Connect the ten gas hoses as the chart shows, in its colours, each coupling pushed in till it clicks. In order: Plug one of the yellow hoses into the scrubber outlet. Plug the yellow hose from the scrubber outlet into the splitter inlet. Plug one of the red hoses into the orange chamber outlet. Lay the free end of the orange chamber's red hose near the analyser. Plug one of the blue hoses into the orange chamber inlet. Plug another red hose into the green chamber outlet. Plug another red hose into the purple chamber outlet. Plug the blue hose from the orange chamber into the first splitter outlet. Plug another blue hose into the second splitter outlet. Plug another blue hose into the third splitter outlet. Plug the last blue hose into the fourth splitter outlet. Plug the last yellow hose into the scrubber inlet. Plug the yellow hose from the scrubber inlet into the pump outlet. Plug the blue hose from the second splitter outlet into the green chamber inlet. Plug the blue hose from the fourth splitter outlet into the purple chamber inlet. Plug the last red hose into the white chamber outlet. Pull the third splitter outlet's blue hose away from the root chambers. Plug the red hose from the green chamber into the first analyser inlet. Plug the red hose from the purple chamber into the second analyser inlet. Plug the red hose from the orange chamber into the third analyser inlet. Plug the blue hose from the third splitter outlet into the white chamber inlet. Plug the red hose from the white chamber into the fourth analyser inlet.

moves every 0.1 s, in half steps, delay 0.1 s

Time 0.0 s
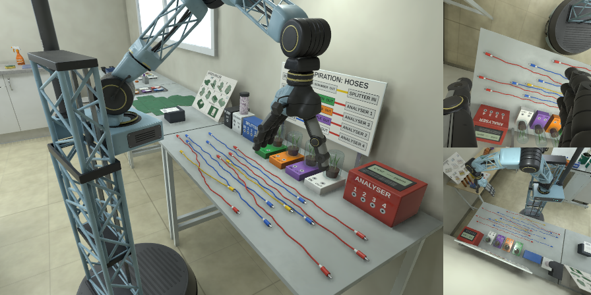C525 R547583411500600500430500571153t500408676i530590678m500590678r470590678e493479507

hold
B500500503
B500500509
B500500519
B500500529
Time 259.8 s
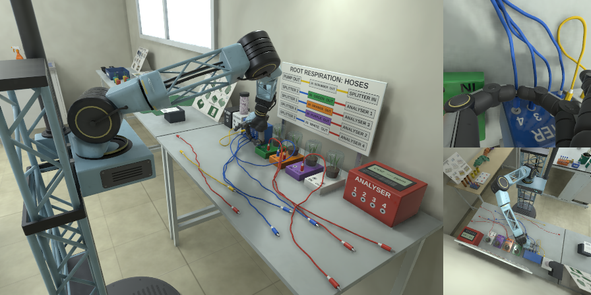C525 R542655587484594530447466577000t500486658i530609668m500510660r470609668e528532470

R502504505
R502504505
R503504503
R503504503
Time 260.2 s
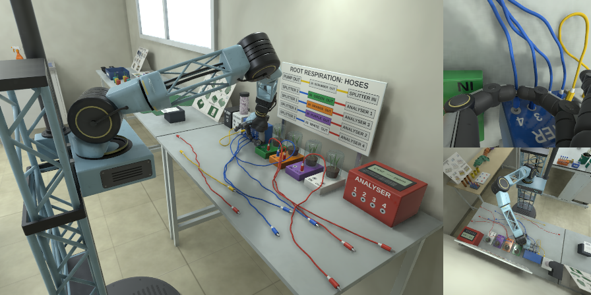C525 R543656588484594530447466577000t500486658i530609668m500509660r470609668e529533471

R500498500t500504498i500498501m500494497r500498501
Ri500497502m500493496r500497502
Rt500505498i500495503m500492496r500495503
Rt500505497i500494503r500494503
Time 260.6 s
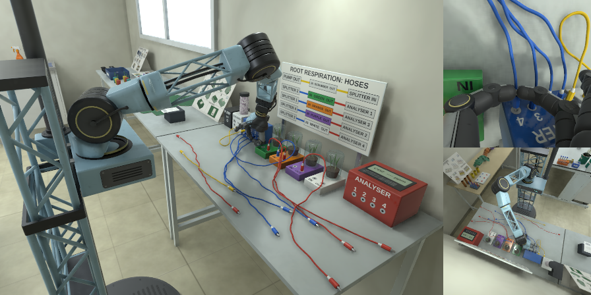C525 R543656588484594530447466577000t500486658i530607669m500509660r470607670e528533471

Rt500506497i500494504m500491495r500494503
Ri500494504m500490494r500494503
R499498502i500494503r500494503
R500496506
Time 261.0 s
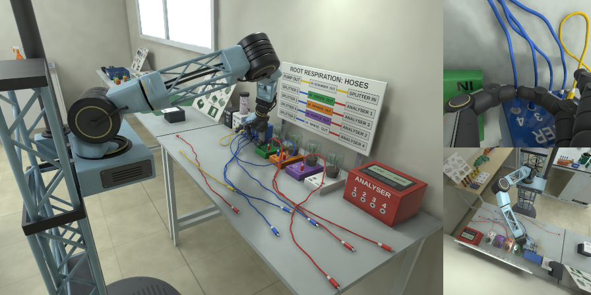C525 R543656588484594530447466577000t500486658i530601674m500509660r470600673e528533471

R500494511t500507496i500496502m500489493r500496502
R504494512t500508495m500487492
R508496512t500509495m500486492
R508498507m500486491
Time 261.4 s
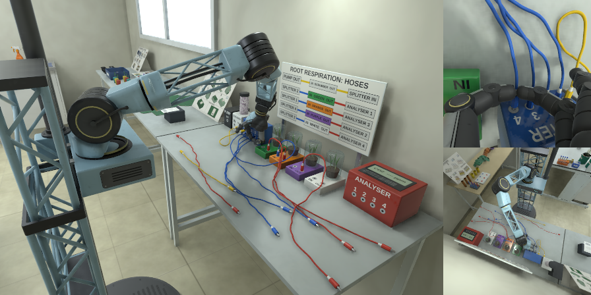C525 R543655590484594530447466578000t500486658i530596676m500509660r470596675e528533472

Rt500510494i500501499m500485491r500501500
Ri500502499m500484490r500502499
Rt500511493r500502499
Rt500512493m500483489
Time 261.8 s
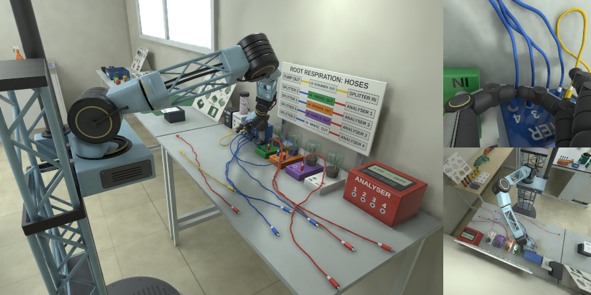C525 R543655590484594530447466578000t500486658i530597675m500509660r470597675e528533472

hold
R505498504t500513492i500499500m500482488r500499501
R510498506
R514498508i500498501m500481488r500497501
R515498510
R519496512
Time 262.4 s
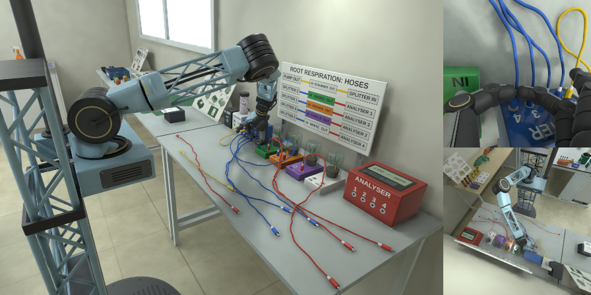C525 R543655590483594530447466578000t500486658i530596676m500509660r470595676e528534473

R519498512
R517496511
R519496512
hold
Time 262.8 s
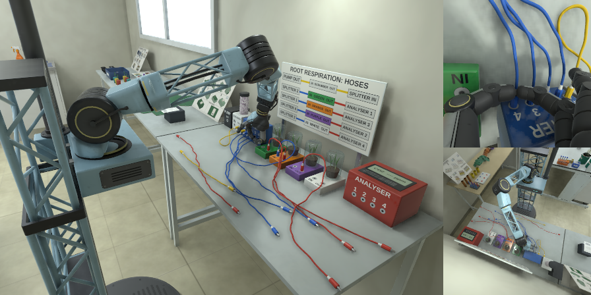C525 R544655591483594530447466577000t500486659i530595676m500508661r470595676e528534473

hold
R509498506
R500498500
R498498499t500508494i500507496m500488491r500508497
Rt500499498i500517491m500501497r500515493
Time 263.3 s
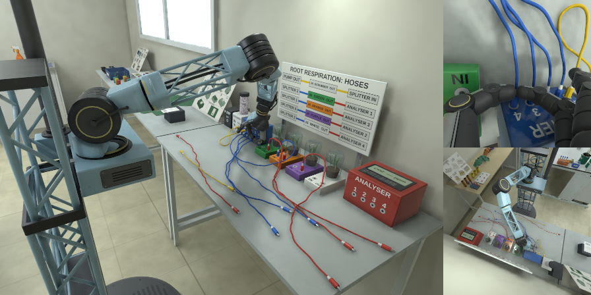C525 R544655591484594530447466578000t500486659i530597676m500508661r470597675e528533473

Rt500493500i500522486m500510499r500525484
Rt500492500i500520486m500512500r500521486
Rt500492500i500514489r500515488
Rm500504501
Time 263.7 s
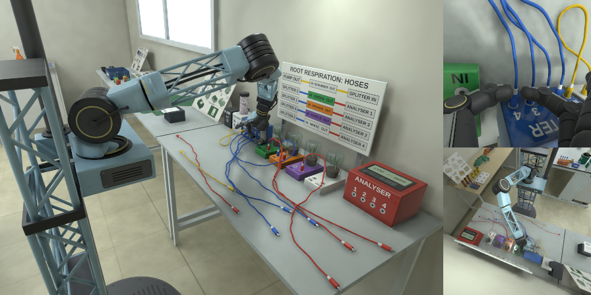C525 R544655591484594530447466577017t500479658i530621660m500519660r470621660e528533473

Rt500499499
Rt500501500
Ri500501499
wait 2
R499480491
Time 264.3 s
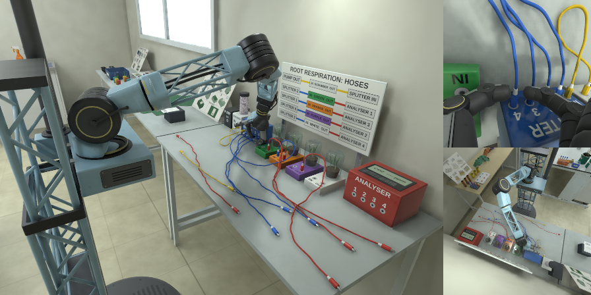C525 R544655591484594530447466577018t500478658i530625657m500520660r470624657e528533473

R497460481
R483446474499496497500
R459448473498486495500
R425468476496470490500e484450487
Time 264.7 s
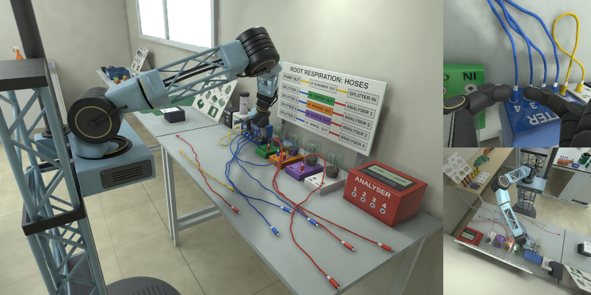C525 R542647587484594530445467576018t500478658i530625657m500520660r470624657e526523468

R394492479494456487500t500498500m500502500
R378508481493450486500
R376508482493446486500
R374508481494446487500
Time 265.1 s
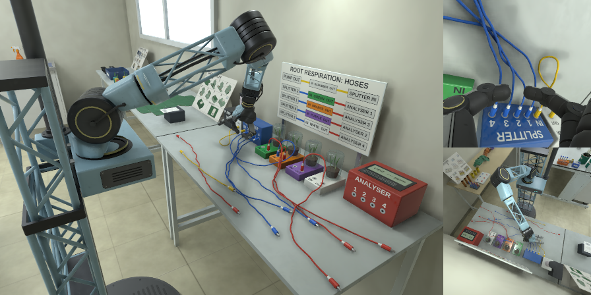C525 R520645582486597522421476556021t500477658i530625657m500521660r470624657e521514471

R376508482496446488500e476472533
R376508480496444488500e478478534
R376508480496444490500e475482540
R376508482496444490500e471484544
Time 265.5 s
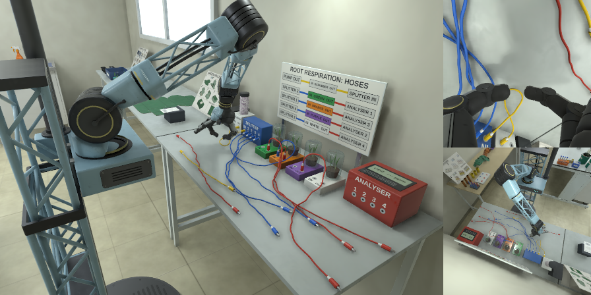C525 R493647578489598514403486519022t500477658i530625657m500521660r470624657e516508479

R376508482497444490500
R375508479499442493500
R376508480498442495500
R382512482498446495500e475502552
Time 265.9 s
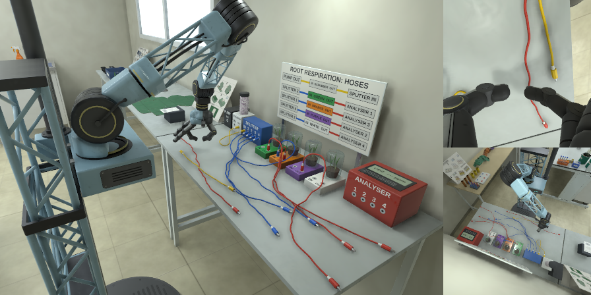C525 R467649573491599508403493477022t500477658i530625657m500521660r470624657e509505489

R395518483500452496500e477510551
R434530488498470499500
R474538496
R496528498499500502500
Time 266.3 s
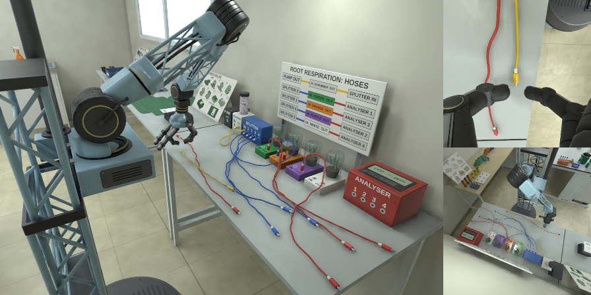C525 R449654571492600505413495451022t500477658i530625657m500522660r470624657e505509498

hold
R501498498
hold
hold
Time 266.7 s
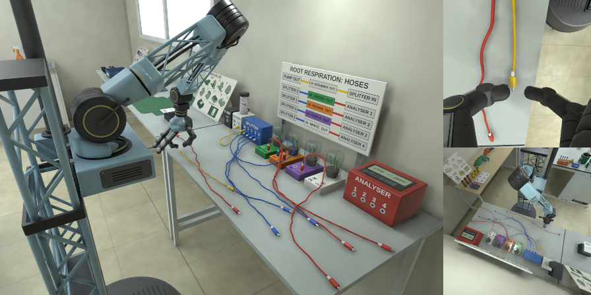C525 R449656571491600505413495451022t500477658i530625657m500522660r470624657e505509499

hold
R501502498
R503506497500498500500
R506508496
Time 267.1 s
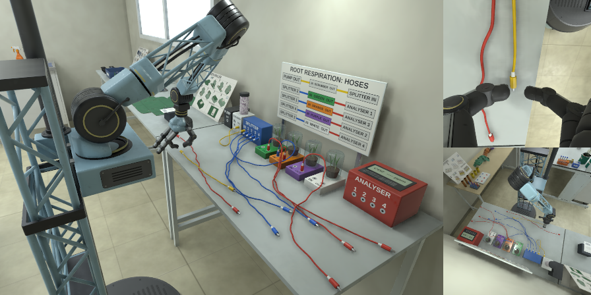C525 R449657570491600505413495451022t500477658i530625657m500522660r470624657e506510499

R506508496500498500500
R504508495500498500500
R504508495500496500500
R505508493
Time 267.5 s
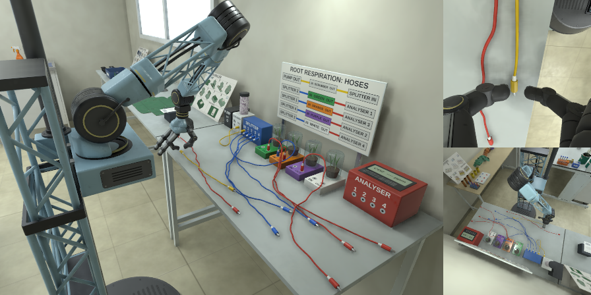C525 R450659569491600505414495449022t500477658i530625657m500522660r470624657e507511498

R505508493500496500500
R504508495
R504508495500498500500
R506508496500498500500
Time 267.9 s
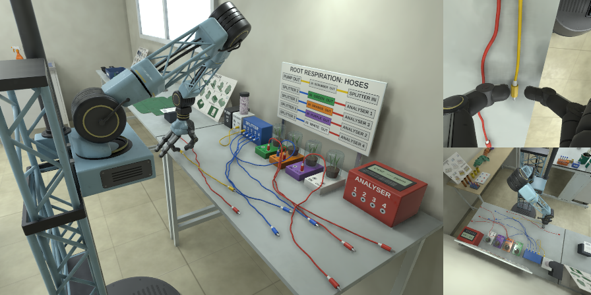C525 R451660568491600504415495447022t500477658i530625657m500522660r470624657e507512498

R503510497
R503510499500498500500
R501510498
R501508498
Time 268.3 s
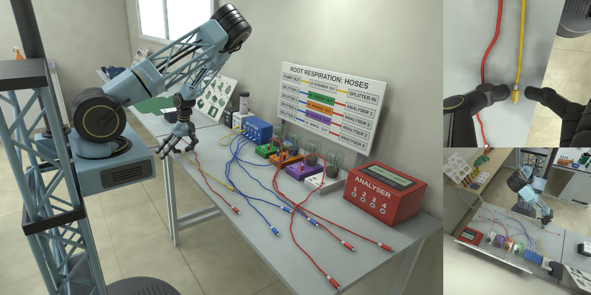C525 R452663568491600504416495446022t500477658i530625657m500522660r470624657e508513499

R500508500
R500508500
R500506500
R500506500
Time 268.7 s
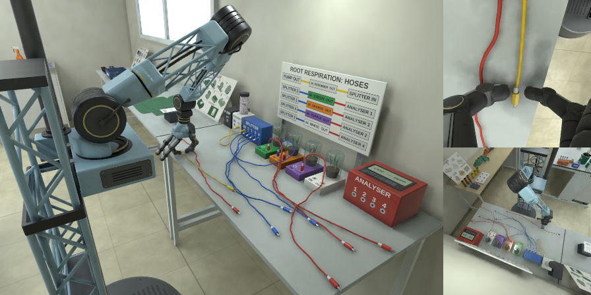C525 R452664568491600504416495446022t500477658i530625657m500522660r470624657e508514499

R500506500
R500506500
R500504500e504508500
R500506500
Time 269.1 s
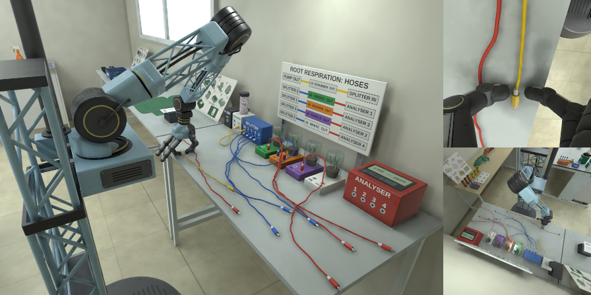C525 R452665568491600504416495446022t500477658i530625657m500522660r470624657e508515500

R500506500
R500498500
Rt500499501
hold
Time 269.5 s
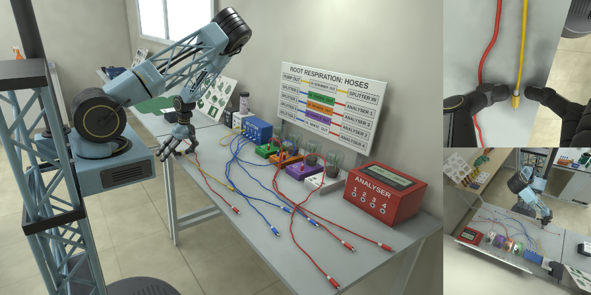C525 R452665568491600504416495446022t500476658i530625657m500522660r470624657e508515500

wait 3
R499500497
R499502497t500502500m500498500
Rt500505500m500495500
Rm500495500
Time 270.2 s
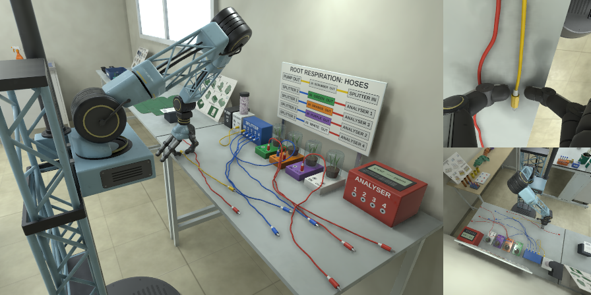C525 R452666568491600504416495446019t500478658i530625657m500520660r470624657e508515500

Rt500504500m500495500
R501500498t500503500m500495500
Rt500503500m500495500
Rt500503500m500495500
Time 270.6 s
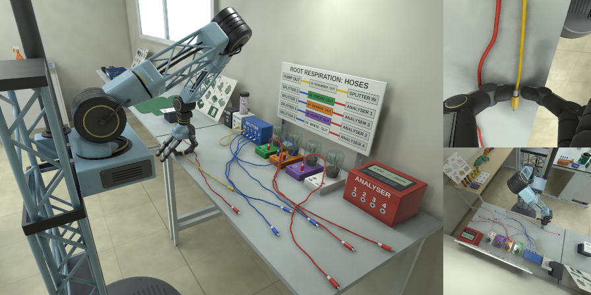C525 R452666568491600504416495446009t500482658i530625657m500514660r470624657e508515500

Rt500504500m500495500
Rt500504500m500495500
Rt500501500m500496500
Rt500503499i500498502m500494497r500498502
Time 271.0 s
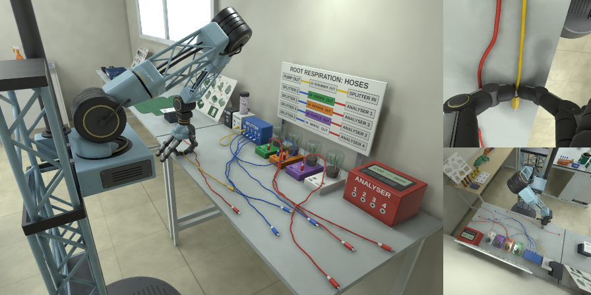C525 R452665568491600504416495446002t500485658i530625657m500510661r470624657e508515500

Rt500503498i500495504m500494496r500496504
Ri500493506m500494496r500495504
R500498500i500494505r500494505
R500492500i500496503r500495504
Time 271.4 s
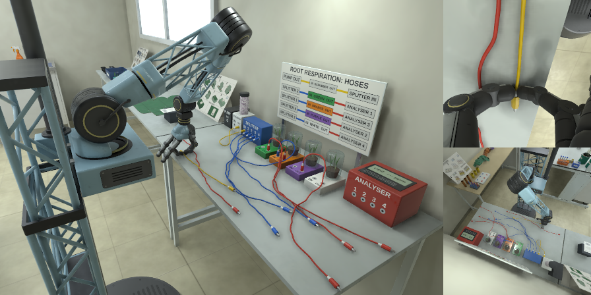C525 R452665568491600504416495446001t500485658i530619662m500509660r470619661e508515500

R500486500i500497502
R498482499r500498502
R498472499
R500464500
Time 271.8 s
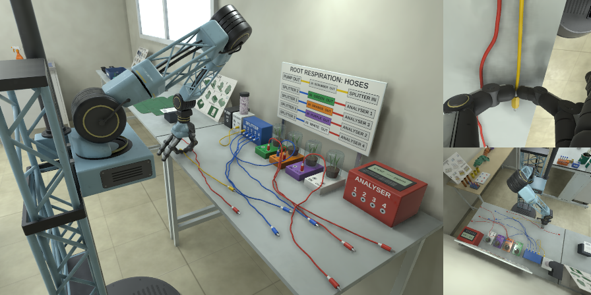C525 R452662568491600504416495446001t500485658i530616664m500509660r470617664e508512498

R501474498
R500490500r500501499
hold
hold
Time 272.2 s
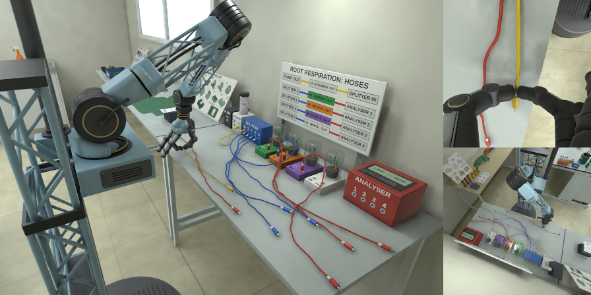C525 R452658568491600504416495446001t500485658i530616664m500509660r470617664e507510496

Rr500499501
R499500502
R494496521499506497500
R488492547497512492500r500501499
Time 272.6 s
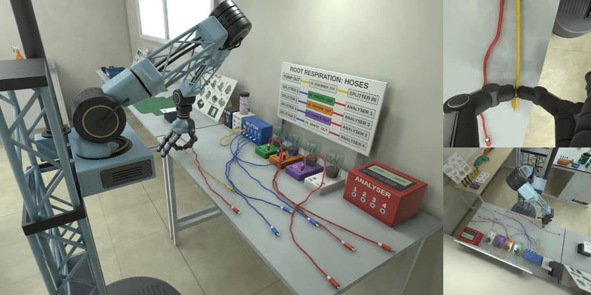C525 R452658569492600504415495448001t500485658i530616664m500509660r470616664e506510498

R480486581496522488500e453500567
R480478604495532485500e440504579
R501464610498542484500r500499500e437496570
R528450606500548485500
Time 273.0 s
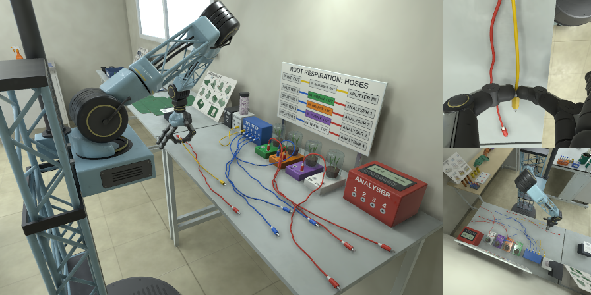C525 R449653589502600502405502468001t500485658i530616664m500509660r470617664e495510512

R558438590502554486500
R579436577503558486500
R588446575504562489500e480490513
R592460576505564493500e490512520
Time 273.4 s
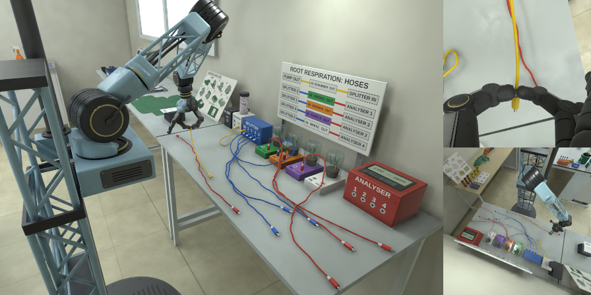C525 R464641607511599500401511510001t500485658i530616664m500509660r470615664e488507517

R595492575503566497500e496538531
R591522574503566499500e500562543
R588548570500566500500
R586560569499564502500
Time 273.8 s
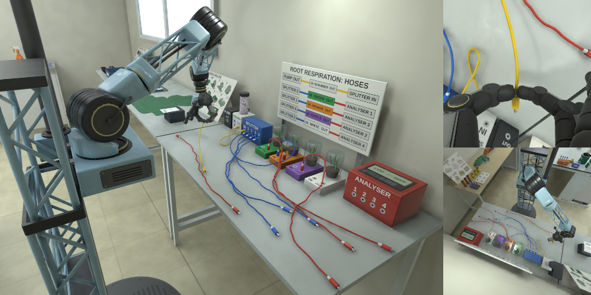C525 R484643622510599495418511556001t500485658i530616664m500509660r470616664e488519525

R581562565501560503500
R576558559503554499500
R564542543503534497500
R548526530
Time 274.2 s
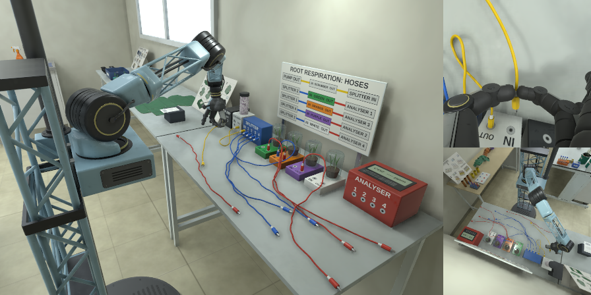C525 R499655635506599491444511582001t500485658i530616664m500509660r470616664e486539535

R528512516503502499500
hold
hold
R499500497501498498500
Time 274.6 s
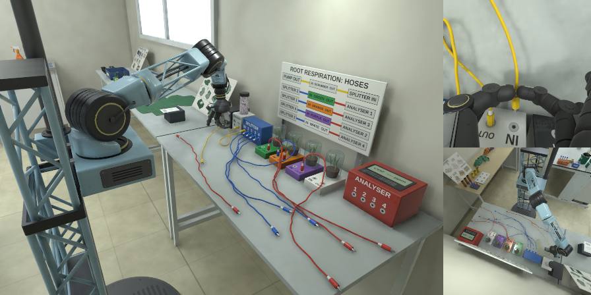C525 R503656637506599492445510583001t500485658i530616664m500509660r470616664e486542536

hold
R502500501
R505498504e503508499
R509496506e503510499
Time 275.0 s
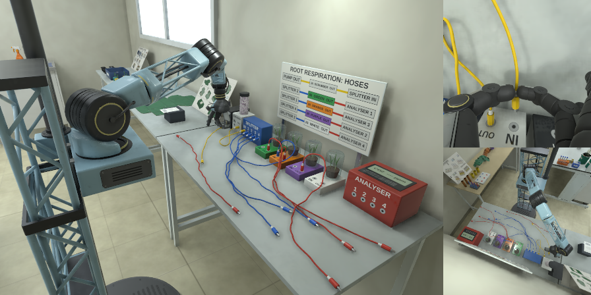C525 R503656637507599492444510583001t500485658i530616664m500509660r470616664e486542536

R511496505
R509496506
R507496505
R509496506
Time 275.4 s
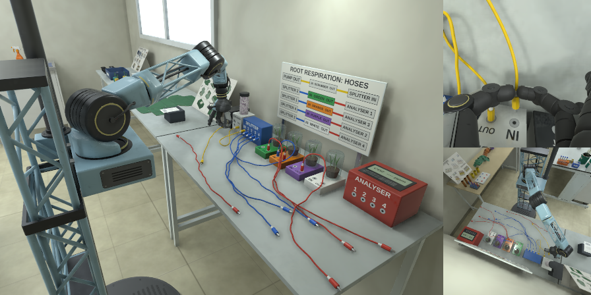C525 R505655638507599492444510583001t500485658i530616664m500509660r470616664e486544537

R510496506i500499501r500499501
R510498506i500498502r500498502
R509498504i500496503r500496503
R509498504i500496503r500496503
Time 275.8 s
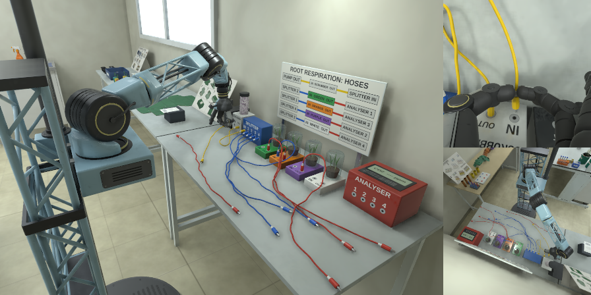C525 R507655639507599492444510583001t500485658i530614666m500509660r470614665e485546538

R511496505i500496502r500496503
R509498506
R509498506
R509500506
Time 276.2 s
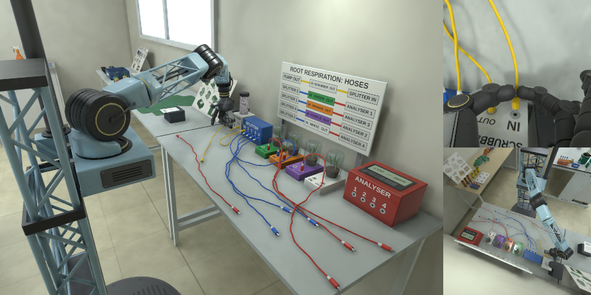C525 R509655640507599492444510583001t500485658i530610668m500509660r470610668e484548538

R509502504
R507506503
R507506503
R505506504
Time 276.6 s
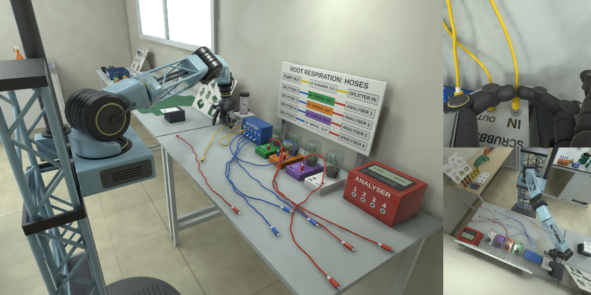C525 R511656641507599492444510583001t500485658i530610668m500509660r470610668e484550539

R505506504
R506504502
R504504502
R504504502
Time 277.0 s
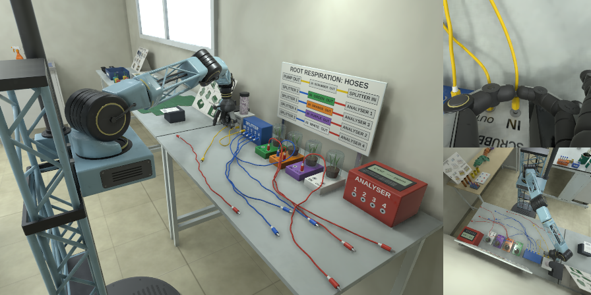C525 R512657642507599492444510583000t500485658i530610668m500508660r470610668e483552540

R504504502i500499501m500495497r500499501
R506502502t500504498i500497503m500494497r500497501
R500498500i500495503m500493496r500497502
Rt500505498i500494503m500492496r500497502
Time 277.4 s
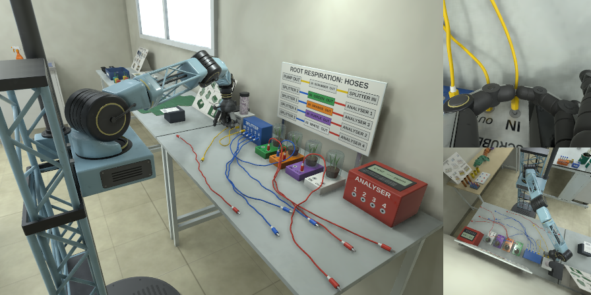C525 R512657642507599492444510582000t500485658i530608670m500508660r470607670e483553540

R501498498t500505497i500496502m500492495r500495503
Rt500506497i500496502m500491495r500496502
Ri500495503m500490494r500496502
Ri500494503r500495502
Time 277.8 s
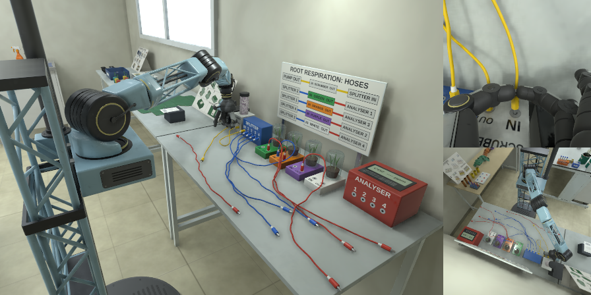C525 R512657642507599492444510582000t500485658i530602673m500508660r470603672e483553540

R502498501t500505497i500494503m500491495r500494503
R500494504r500494503
R501488509500502500500t500506497m500490494r500496502
R504488510t500507496i500498501m500489493r500497501
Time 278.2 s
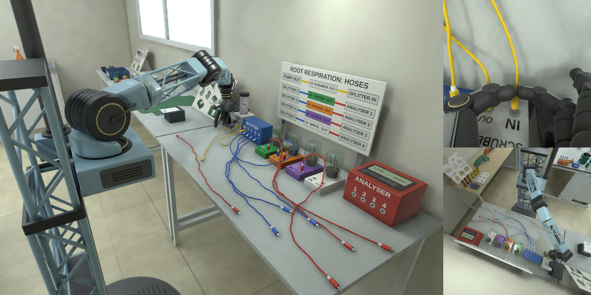C525 R512656643507599492445510583000t500485658i530596675m500508660r470597675e482553541

R509492510t500508495m500487492
Rt500510494m500485490
Rt500511494m500484490
Rt500511493i500501500m500483489r500501500
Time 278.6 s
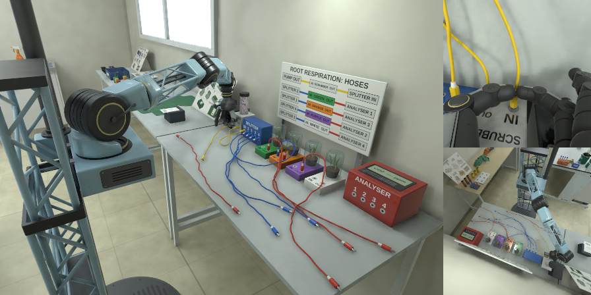C525 R513656644506599492445510583000t500485658i530595676m500508660r470595676e481555542

Rt500512493m500482489r500502499
Rm500482488
Rt500513492m500481487r500501500
R506496502i500499500r500499501
R509496504
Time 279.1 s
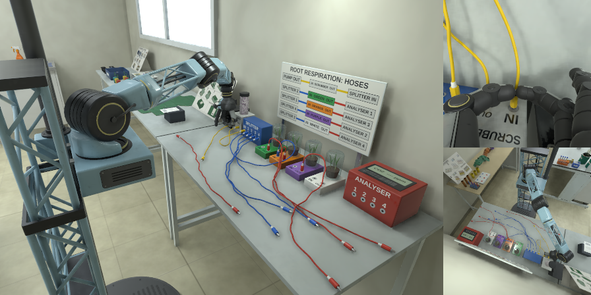C525 R513656644507599492445510583000t500485659i530596676m500508660r470597675e481555542

R513496505
R519496508
R520496510
hold
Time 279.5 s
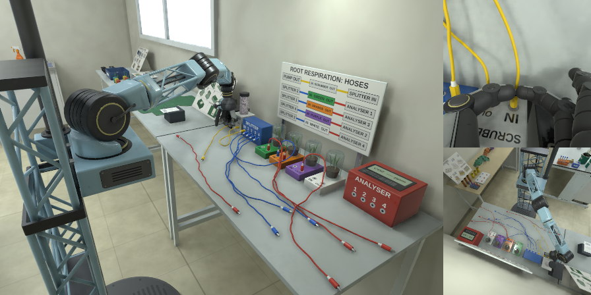C525 R514655645506599492445510583000t500485659i530595676m500508660r470595676e480556542

R515496506
hold
hold
R507496503
